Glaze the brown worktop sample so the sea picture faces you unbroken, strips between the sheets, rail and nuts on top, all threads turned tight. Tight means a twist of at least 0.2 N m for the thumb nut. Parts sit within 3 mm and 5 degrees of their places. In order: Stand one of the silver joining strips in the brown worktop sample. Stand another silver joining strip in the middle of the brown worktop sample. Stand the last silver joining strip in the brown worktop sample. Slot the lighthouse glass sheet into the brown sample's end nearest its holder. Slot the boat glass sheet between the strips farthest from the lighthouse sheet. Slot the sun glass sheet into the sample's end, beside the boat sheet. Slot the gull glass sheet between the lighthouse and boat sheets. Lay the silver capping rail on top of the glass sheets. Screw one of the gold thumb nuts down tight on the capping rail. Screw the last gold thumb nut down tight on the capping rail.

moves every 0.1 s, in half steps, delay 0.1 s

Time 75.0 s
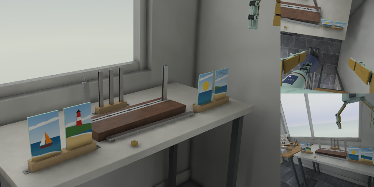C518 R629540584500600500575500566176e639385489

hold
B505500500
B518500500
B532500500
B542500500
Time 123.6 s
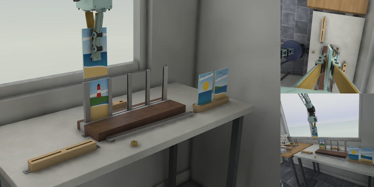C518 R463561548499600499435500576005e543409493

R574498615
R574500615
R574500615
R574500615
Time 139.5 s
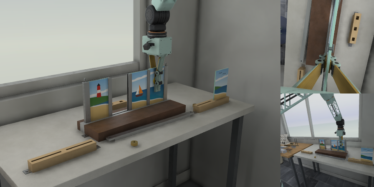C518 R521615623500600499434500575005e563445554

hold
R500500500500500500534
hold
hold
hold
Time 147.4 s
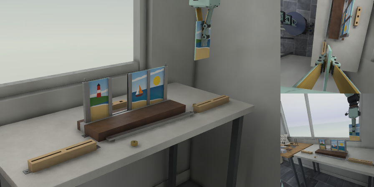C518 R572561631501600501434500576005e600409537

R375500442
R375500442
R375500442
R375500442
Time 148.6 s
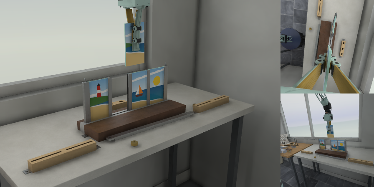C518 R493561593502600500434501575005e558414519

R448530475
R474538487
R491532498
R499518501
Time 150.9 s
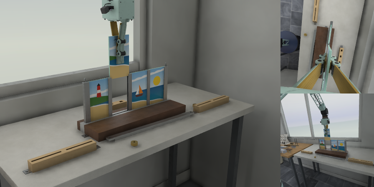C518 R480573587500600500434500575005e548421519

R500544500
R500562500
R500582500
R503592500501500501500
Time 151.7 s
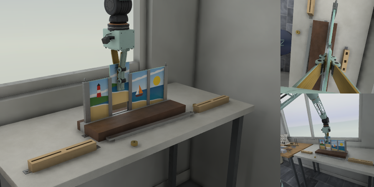C518 R480605587500600500434501575005e540436528

R501544499
R500530500
R500518500
R500510500
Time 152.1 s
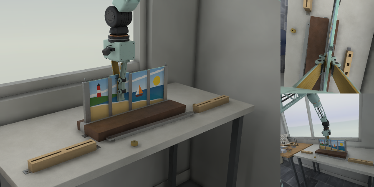C518 R480615587500600500434500575005e536442531

hold
R500500500
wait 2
R500500500500500500534
hold
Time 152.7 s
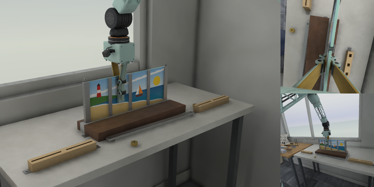C518 R480616587500600500434500575005e536443532

hold
hold
hold
hold
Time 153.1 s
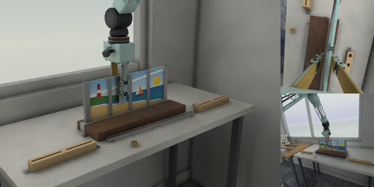C518 R480616587500600500434500575037e536443532

R500492500
R500480500
R500458500
R500432500
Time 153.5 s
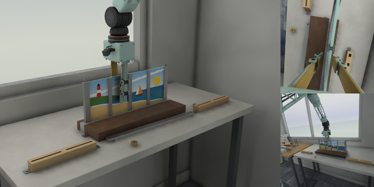C518 R480614587500600500434500575040e537442531

R500406500
R500386500
R503384500
R507394498
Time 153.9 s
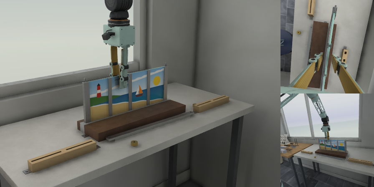C518 R480595587499600501434499575040e542431525

R525424496
R551454492
R580478486499502499500
R607492480499504499500
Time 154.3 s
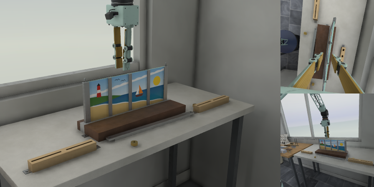C518 R485578586499600501434499575040e551419520

R625498478499504499500
R630502477497504497500
R621514479497504497500
R601534480
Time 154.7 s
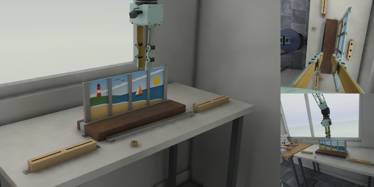C518 R511577582498600501437498577040e565409517

R573564487498502496500
R541596494
R518614498
R507614498
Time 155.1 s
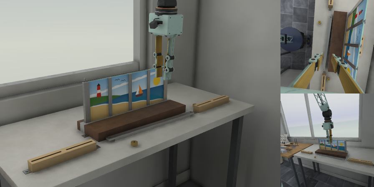C518 R527589579498600501438498578040e570410522

R501596499
R499574499
R500548500
R500524500
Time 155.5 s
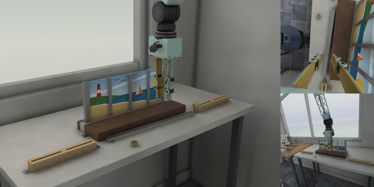C518 R528611579500600499438501578040e561423533

R500512500
hold
hold
hold
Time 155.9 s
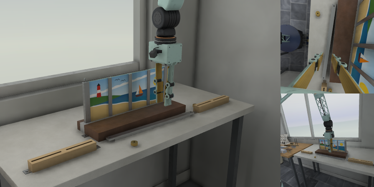C518 R528615579500600500438500578040e560425535

hold
hold
R494508495
R485518487
R472536477
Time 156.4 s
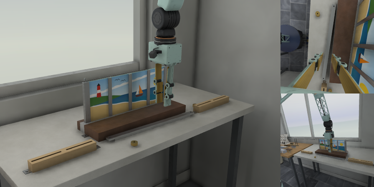C518 R527615578500600500438500578040e560425535

R462550471
R460568470
R469576475
R484568485
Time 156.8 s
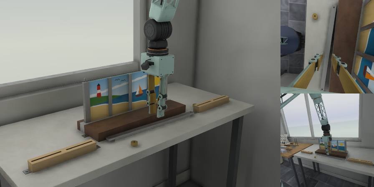C518 R519628572501600500438501578040e551433536

R493552496500500503492
R497544497
R500502500499500499500
hold
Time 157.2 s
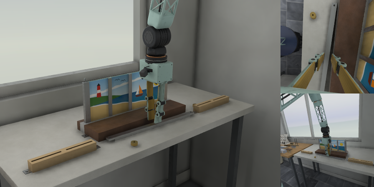C518 R518632571499600501438499578033e547438537

R500504500499500499509
hold
hold
R500502500
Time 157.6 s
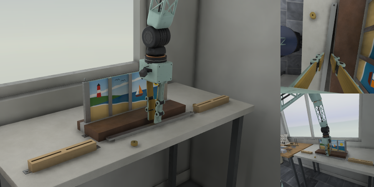C518 R518632571500600501438499579031e547438537

R500500500
R501498501
R500498500
R500500497497500500500
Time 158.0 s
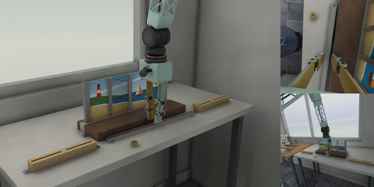C518 R518632571500600501438500578039e547438537

R498504496
R500508497
R500512497
R500500500500500500500
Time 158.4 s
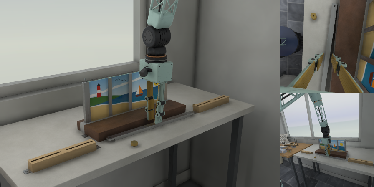C518 R518632571500600500438500579040e547438537

hold
hold
hold
hold
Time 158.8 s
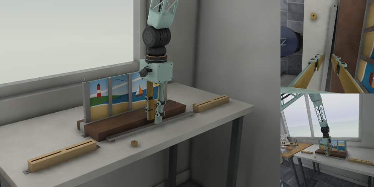C518 R518632571500600500438500579040e547438537

hold
R500500500499500499490
hold
hold
hold
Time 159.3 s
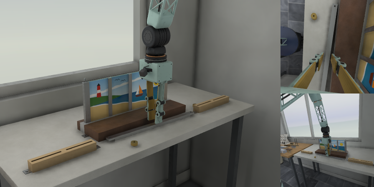C518 R518632571501600500438501579031e547438537

hold
R501504499499498501500
R500508497
R500510497
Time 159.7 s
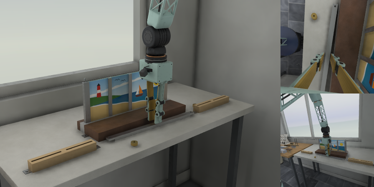C518 R518632570500600499438501578030e547438537

R500514497
R500500500500500500500
R500500500499500499500
hold
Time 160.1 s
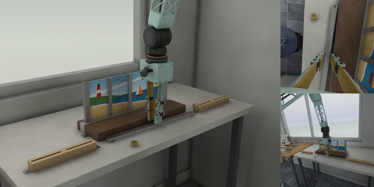C518 R518632571499600500438499578030e547437537

hold
hold
hold
R505500491
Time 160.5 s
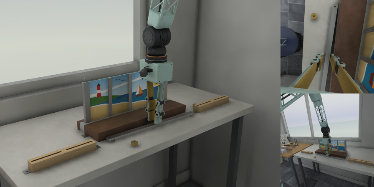C518 R518632570500600499438500578030e547438537

R512500484
R512502484
R511508488
R505514494
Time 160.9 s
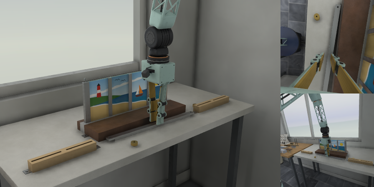C518 R520632568500600500438500578030e547437537

R503516497
R503514494
R507510490
R512508484
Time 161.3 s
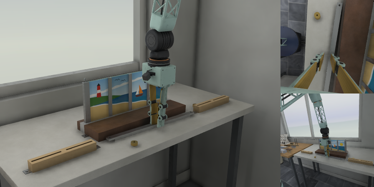C518 R521635567500600500438500578031e546439537

R515508481499500499500
R515508481
R515506481
R511498488
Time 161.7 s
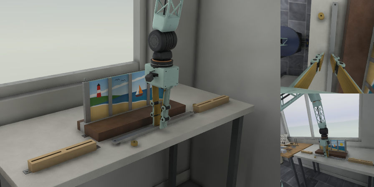C518 R524635563500600501438499578030e547437536

R501490499
R489488512
R481494521
R485500519
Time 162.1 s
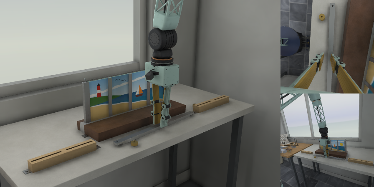C518 R523633564500600500438500578030e547436536

R491500513
hold
hold
hold
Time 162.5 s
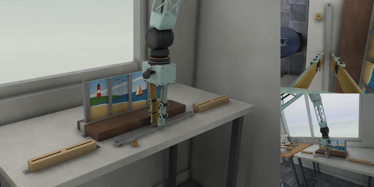C518 R521633566500600499438501578030e547437537

R500500500
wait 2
R500502500500496500500
R500506500500492500500
R500508500500488500500
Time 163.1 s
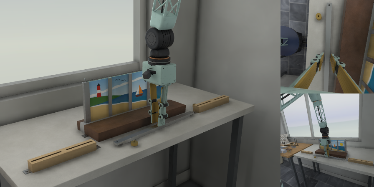C518 R521633566500600499437501577030e547437537

R500508500500488500500
R500514500500490500500
R500520500500494500500
R500518500
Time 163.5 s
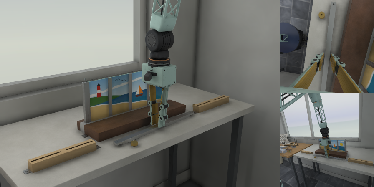C518 R521635566500600499431501572030e546439538

R500512500
hold
hold
hold
